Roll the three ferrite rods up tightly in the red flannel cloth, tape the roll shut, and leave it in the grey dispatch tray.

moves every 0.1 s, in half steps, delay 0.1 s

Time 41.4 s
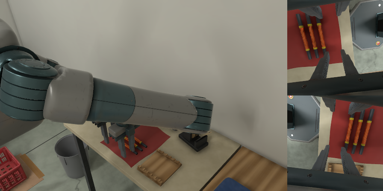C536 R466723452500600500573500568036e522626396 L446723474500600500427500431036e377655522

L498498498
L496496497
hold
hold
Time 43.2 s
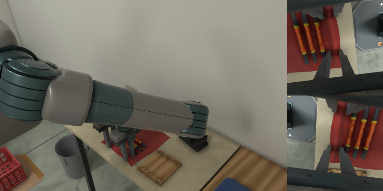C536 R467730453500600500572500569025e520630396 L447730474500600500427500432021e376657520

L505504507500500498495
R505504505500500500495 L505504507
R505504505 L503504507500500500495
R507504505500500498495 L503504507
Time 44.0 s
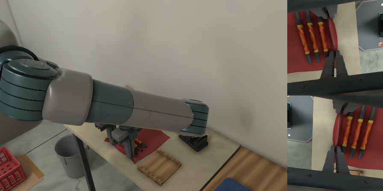C536 R469730455500600500572500569006e520629396 L449730476500600499427500432002e376656521

R508504503 L503504505
L501504504500500500500
hold
hold
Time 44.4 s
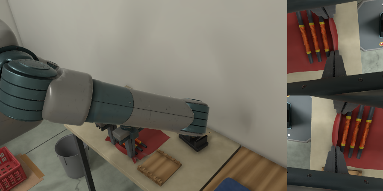C536 R469730455500600500572501569002e520629396 L449730477500600500427500432002e377656521

hold
R506490503e505488505 L503490507500500500490
R511476508e509480508 L508476512
R517464515500500498490e513472508 L517464517
R521462518e513472508 L521462520
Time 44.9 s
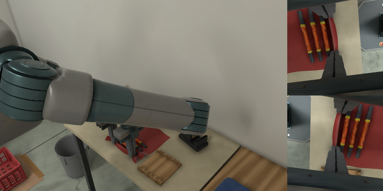C536 R470729456500600500572500569002e521628397 L450729478500600499427500432002e377656521

R526468523e510474510 L526468523
R529478528500500500500e506480509 L531476528
R533486532e504482511 L535486531
R535494533e502486513 L536494535
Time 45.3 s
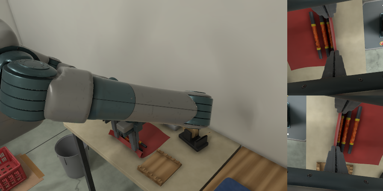C536 R475724460500600500572500569002e523623398 L454724481500600499427500432002e380653523

R535502531e499490514 L537502533
R535508531 L535508533
R533512529 L533510531502500498500
R528514526502500500516 L528514526502500498516
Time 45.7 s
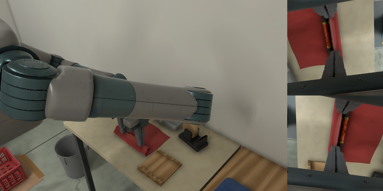C536 R482724466500600500572500569002e522621401 L461724488500600499427499432002e385650524

R517510517 L517510517
L509506508
hold
R496494497 L496496497
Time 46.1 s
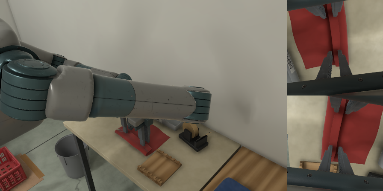C536 R485726469500600500572500569018e522622402 L465726491500600500427500432018e386650523

R489476492 L490476490
R479458484 L479458480
R452460465 L459460456e488498508
R430478448 L441478434
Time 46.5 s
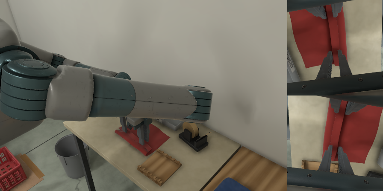C536 R483722468500600501572500569018e523620401 L463722489501600500427501432018e385649525

R423494443 L436494429
R436500451 L444500439
R459500470 L466500463
R480502486498500500500
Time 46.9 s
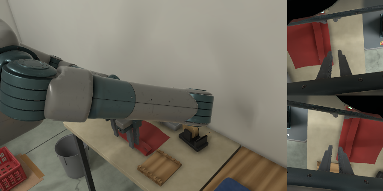C536 R472720460500600501572499569018e523622399 L454720479501600500427501432018e381652523

hold
hold
R498498498
R498500498 L498500498
